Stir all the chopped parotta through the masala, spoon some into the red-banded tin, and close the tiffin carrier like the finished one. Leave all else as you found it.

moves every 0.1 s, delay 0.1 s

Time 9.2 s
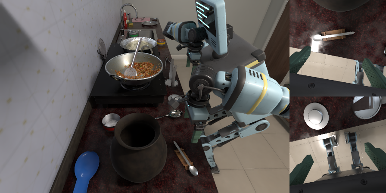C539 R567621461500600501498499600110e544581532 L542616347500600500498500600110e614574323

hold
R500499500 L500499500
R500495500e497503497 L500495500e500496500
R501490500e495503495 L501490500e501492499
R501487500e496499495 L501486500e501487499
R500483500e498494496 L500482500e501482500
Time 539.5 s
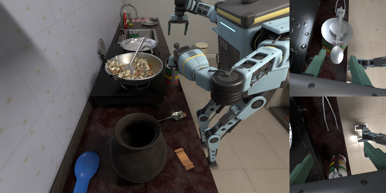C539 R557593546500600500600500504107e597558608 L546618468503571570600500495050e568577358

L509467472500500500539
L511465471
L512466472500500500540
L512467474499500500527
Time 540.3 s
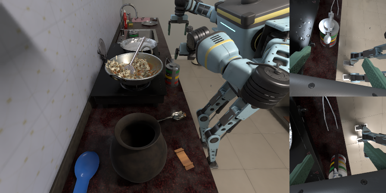C539 R557593546500600500600500504107e597558608 L555591446503572570600500495110e583563339

hold
hold
hold
hold
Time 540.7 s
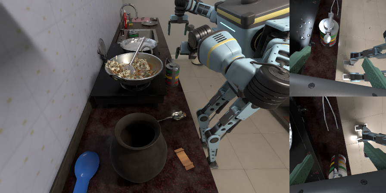C539 R557593546500600500600500504107e597558608 L555590445503572570600500495110e585563338

hold
hold
hold
hold
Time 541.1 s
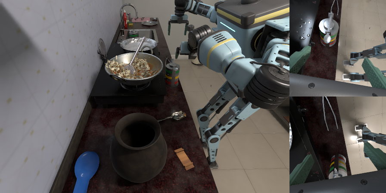C539 R557593546500600500600500504107e597558608 L555590445503572570600500495110e585563338

hold
hold
hold
hold
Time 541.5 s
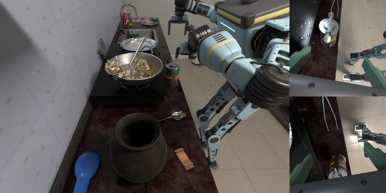C539 R557593546500600500600500504107e597558608 L555590445503572570600500495110e585563338

done
